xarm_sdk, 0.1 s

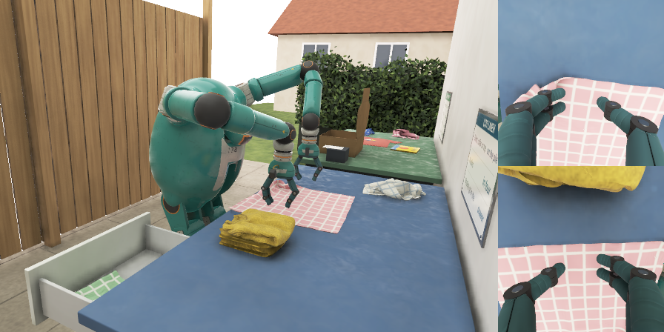R 396 -153 882, -2 0 -100, -100 -4 2, 46, tips 0 -32 145, 12 31 147, -12 31 147. L 384 189 883, 1 1 -100, 99 14 2, 46, tips 0 32 146, 12 -31 147, -12 -30 147. Base. Camera 780 -1163 1290, -43 86 -26, 89 46 4
right.set_servo_cartesian([395.6, -153.0, 882.3, 179.1, 0.0, -87.6])
right.set_gripper_position(308)
right.move_thumb(0.0, -32.0, 145.5)
right.move_index(11.5, 30.8, 146.6)
right.move_middle(-11.5, 30.8, 146.6)
left.set_servo_cartesian([384.1, 188.9, 883.4, 179.1, -0.7, 98.2])
left.set_gripper_position(308)
left.move_thumb(0.0, 32.2, 145.8)
left.move_index(11.5, -30.8, 146.5)
left.move_middle(-11.5, -30.4, 146.6)
base.move(0.0, 0.0, 0.0)

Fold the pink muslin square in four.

right.set_servo_cartesian([405.8, -151.9, 867.6, 180.1, -0.1, -87.6])
right.set_gripper_position(310)
right.move_thumb(0.0, -31.5, 145.4)
right.move_index(11.5, 30.3, 146.6)
right.move_middle(-11.5, 31.0, 146.6)
left.set_servo_cartesian([390.3, 189.7, 867.5, 179.0, -0.7, 92.7])
left.set_gripper_position(310)
left.move_thumb(0.0, 32.4, 145.9)
left.move_index(11.5, -31.0, 146.5)
left.move_middle(-11.5, -30.8, 146.7)
base.move(-0.2, -0.1, 0.0)
